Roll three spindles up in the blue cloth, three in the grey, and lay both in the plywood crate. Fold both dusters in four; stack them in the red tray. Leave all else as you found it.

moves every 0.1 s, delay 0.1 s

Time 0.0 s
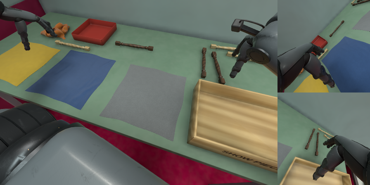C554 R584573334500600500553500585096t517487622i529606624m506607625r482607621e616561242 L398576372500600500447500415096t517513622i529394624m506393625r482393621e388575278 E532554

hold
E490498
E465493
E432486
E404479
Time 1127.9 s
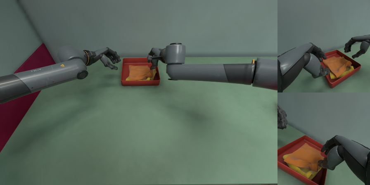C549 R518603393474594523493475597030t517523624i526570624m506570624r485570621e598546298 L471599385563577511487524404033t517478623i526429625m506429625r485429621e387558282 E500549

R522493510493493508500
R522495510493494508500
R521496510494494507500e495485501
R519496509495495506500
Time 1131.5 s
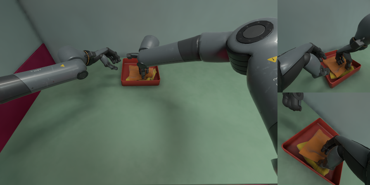C549 R505622392501598483492517598030t517523624i526570624m506570624r485570621e561535311 L471599385563577511487524404033t517478623i526429625m506429625r485429621e388558282 E500549

R500503499
R500501500
hold
hold
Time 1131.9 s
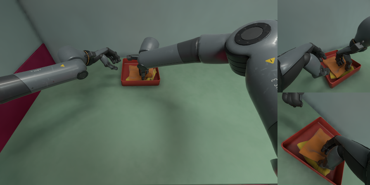C549 R505623392501598483492517598030t517523624i526570624m506570624r485570621e561536311 L471599385563577511487524404033t517478623i526429625m506429625r485429621e387558282 E500549

hold
R500501500502500500500
R500502500504500499500
R500502500504500499500
R500502500504500500500
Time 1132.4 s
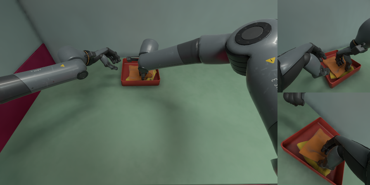C549 R505624392502599486492514599030t517523624i526570624m506570624r485570621e561536311 L471599385563577511487524404033t517478623i526429625m506429625r485429621e387558282 E500549

R500502499
R501501499501500500500
hold
R500500500
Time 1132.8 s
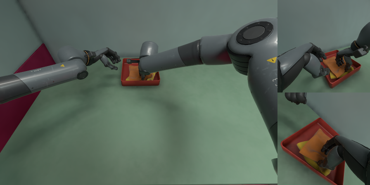C549 R505624392501599489492511599030t517523624i526570624m506570624r485570621e562535310 L471599385563577511487524404033t517478623i526429625m506429625r485429621e387558282 E500549

Rt500504500i500499500m500498500r500497500
Rt500507500i500496500m500495500r501494500
hold
Rt500505500i500496500m500495500r501494500
Rt500505500i500496500m500495500r501494500
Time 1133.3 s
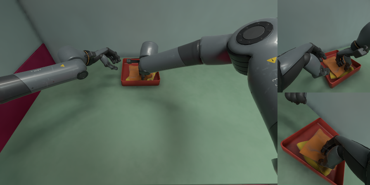C549 R505624392501599489492511599021t517529624i525567624m506566625r486565621e562535310 L471599385563577511487524404033t517478623i526429625m506429625r485429621e387558282 E500549

Rt500505500i500496500m500495500r501494500
Rt500505500i500496500m500495500r501494500
Rt500505500i500496500m500495500r501494499
Rt500505500i500496500m500495500r501494499
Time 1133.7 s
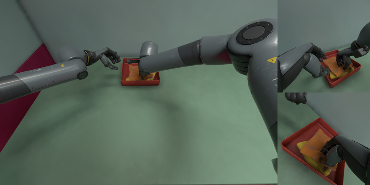C549 R505624392501599489492511599010t517534624i525562625m506560625r486558621e562535310 L471599385563577511487524404033t517478623i526429625m506429625r485429621e388558282 E500549

Rt500506500i500495500m500495500r501494500
Rt500506500i500495500m500495500
Rt500506500i500495500m500494500r500495500
Rt500508499i499494500m500493499
